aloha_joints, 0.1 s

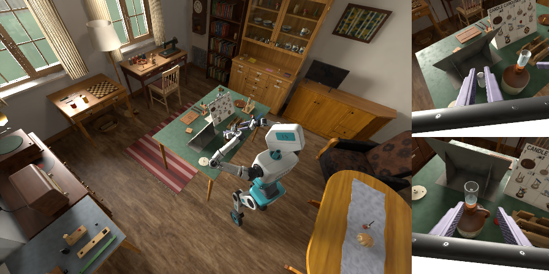R joints 83 37 -62 112 -116 74 36, 561 -39 309, 62 45 -64, 59 -81 0, 76. L joints 97 50 -52 125 -110 102 60, 495 201 412, 78 -7 -62, -9 -100 0, 19. Torso joints 329. Base. Camera -321 932 1589, 55 -35 -76, -48 -88 6
[1.687, 0.873, -0.910, 2.186, -1.927, 1.783, 1.045, 0.15, 1.450, 0.640, -1.080, 1.949, -2.024, 1.285, 0.629, 0.59, 0.329, 0.000, 0.000, 0.000]

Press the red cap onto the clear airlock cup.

[1.688, 0.872, -0.910, 2.187, -1.927, 1.784, 1.045, 0.00, 1.342, 0.747, -1.083, 1.965, -2.045, 1.171, 0.539, 0.59, 0.329, 0.000, 0.000, 0.000]
